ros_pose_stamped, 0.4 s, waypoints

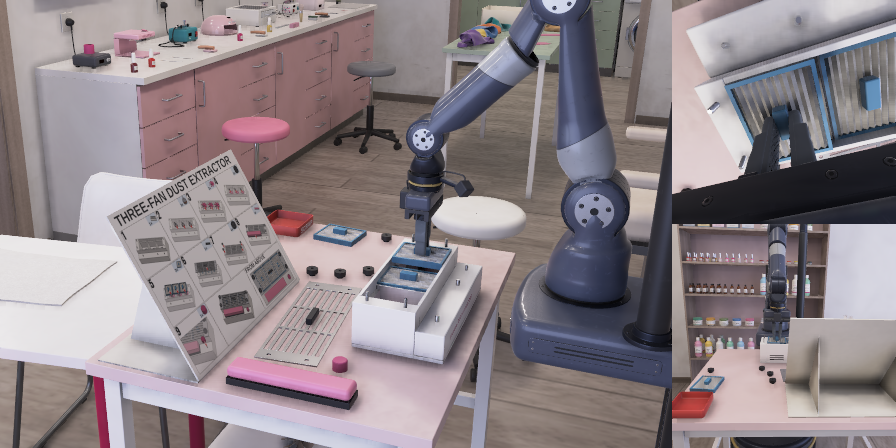R 369 10 107, 0 -1 -100, -1 100 -1, 13. Base. Camera -3 1469 718, 33 -87 -35, -93 -36 2
pose: {position: {x: 0.3689, y: 0.0099, z: 0.1069}, orientation: {x: 0.005, y: -1.000, z: 0.003, w: 0.001}}
gripper: {position: 0.0128}
base: {forward: 0.0000, left: 0.0000, turn_left: 0.000}

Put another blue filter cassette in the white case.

pose: {position: {x: 0.3686, y: 0.0104, z: 0.0937}, orientation: {x: 0.005, y: -1.000, z: 0.003, w: 0.001}}
gripper: {position: 0.0069}
base: {forward: 0.0000, left: -0.0001, turn_left: 0.000}
